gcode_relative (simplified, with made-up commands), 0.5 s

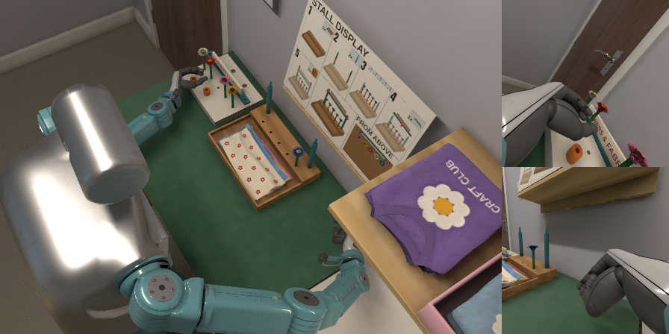R 610 -189 77, 8 74 -67, 90 24 37, 0, tips 21 44 80, 18 47 124, 6 44 75. L 538 488 96, 98 -7 -19, -7 -100 0, 17, tips 16 -31 125, 21 -63 126, 4 -63 126. Base. Camera 64 -550 1399, 28 42 -86, 85 -53 2

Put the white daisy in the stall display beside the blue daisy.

T2 G91 G1 X8.1 Y61.6 Z-9.4 A-0.3 B0.0 C2.7 S17.0
